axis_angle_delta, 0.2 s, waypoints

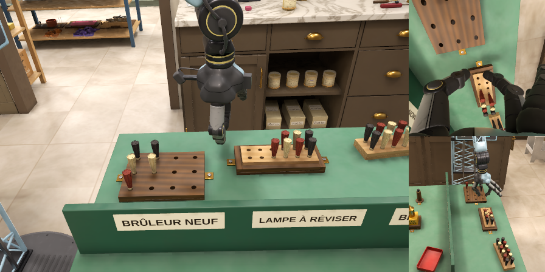R 735 64 123, 2 9 -100, 18 98 9, 27, tips 0 -27 176, 30 125 157, 0 24 178, -30 124 157. Base. Camera 746 -587 574, -7 81 -59, 100 6 -4

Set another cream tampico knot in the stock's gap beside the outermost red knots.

position: -5.3 -1.4 -0.2; rotation: -0.09 0.10 -0.99 3.5; gripper: 2.7; thumb: 0.0 0.0 0.0; index: 0.0 0.1 0.0; middle: 0.0 0.0 0.0; ring: 0.0 0.0 0.1
